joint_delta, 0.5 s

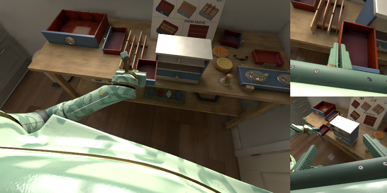R joints 19 59 25 118 -101 99 -57, 414 -322 484, 48 76 -45, 85 -53 1, 110. L joints 15 28 -44 124 15 -102 -89, 456 181 175, 76 15 -63, 19 -98 -1, 4. Torso joints 373. Base. Head 19 62. Camera 115 21 650, 45 15 -88, 32 -95 0

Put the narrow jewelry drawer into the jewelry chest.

R500500500501500500501500 L571335453406474423498496 B500500500
